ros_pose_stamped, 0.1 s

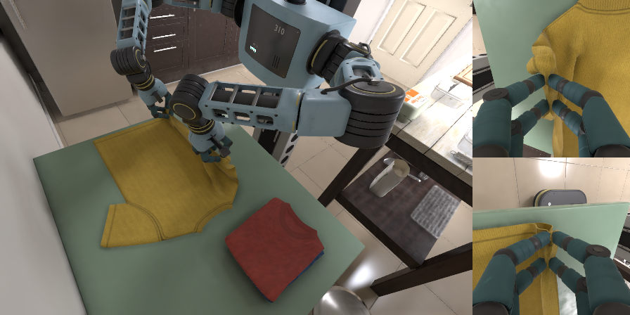R 399 -139 51, -41 0 -91, -91 0 41, 0, tips 19 -7 131, 19 8 132, -19 3 131, -19 -13 130. L 404 148 110, -33 0 -94, 94 -1 -33, 0, tips 19 2 131, 19 -14 131, -19 -8 132, -19 7 132. Base. Camera 673 471 596, -49 -43 -76, -77 62 14
right_pose: {position: {x: 0.3994, y: -0.1394, z: 0.0511}, orientation: {x: 0.693, y: -0.689, z: -0.150, w: 0.150}}
right_gripper: {position: 0.0000}
right_thumb: {thumb_x: 0.0188, thumb_y: -0.0075, thumb_z: 0.1310}
right_index: {index_x: 0.0186, index_y: 0.0078, index_z: 0.1317}
right_middle: {middle_x: -0.0186, middle_y: 0.0029, middle_z: 0.1312}
right_ring: {ring_x: -0.0186, ring_y: -0.0130, ring_z: 0.1305}
left_pose: {position: {x: 0.4044, y: 0.1484, z: 0.1101}, orientation: {x: -0.700, y: -0.694, z: 0.119, w: 0.117}}
left_gripper: {position: 0.0000}
left_thumb: {thumb_x: 0.0189, thumb_y: 0.0020, thumb_z: 0.1306}
left_index: {index_x: 0.0186, index_y: -0.0139, index_z: 0.1305}
left_middle: {middle_x: -0.0186, middle_y: -0.0084, middle_z: 0.1321}
left_ring: {ring_x: -0.0186, ring_y: 0.0072, ring_z: 0.1316}
base: {forward: 0.0000, left: 0.0000, turn_left: 0.000}

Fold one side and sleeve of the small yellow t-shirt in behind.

right_pose: {position: {x: 0.4012, y: -0.1393, z: 0.0513}, orientation: {x: 0.691, y: -0.689, z: -0.154, w: 0.156}}
right_thumb: {thumb_x: 0.0189, thumb_y: 0.0194, thumb_z: 0.1145}
right_index: {index_x: 0.0186, index_y: -0.0299, index_z: 0.1029}
right_middle: {middle_x: -0.0186, middle_y: -0.0313, middle_z: 0.1032}
right_ring: {ring_x: -0.0186, ring_y: 0.0234, ring_z: 0.1066}
left_pose: {position: {x: 0.4122, y: 0.1481, z: 0.1094}, orientation: {x: -0.709, y: -0.685, z: 0.120, w: 0.121}}
left_gripper: {position: 0.0004}
left_thumb: {thumb_x: 0.0185, thumb_y: -0.0220, thumb_z: 0.1141}
left_index: {index_x: 0.0186, index_y: 0.0230, index_z: 0.1066}
left_middle: {middle_x: -0.0186, middle_y: 0.0311, middle_z: 0.1031}
left_ring: {ring_x: -0.0186, ring_y: -0.0296, ring_z: 0.1037}
base: {forward: -0.0001, left: -0.0001, turn_left: 0.000}
